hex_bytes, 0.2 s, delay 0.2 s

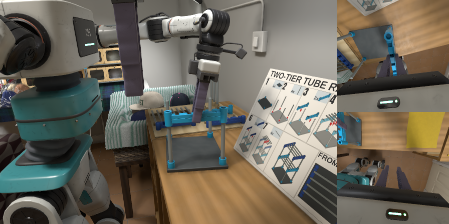R -54 68 339, 0 100 0, 6 0 -100, 30. L 66 233 634, -21 98 -1, 3 0 -100, 17. Base. Camera 406, -2 32 95, 100 6 0

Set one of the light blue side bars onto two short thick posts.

800800800800800800C49800800800800800800C3E800800800
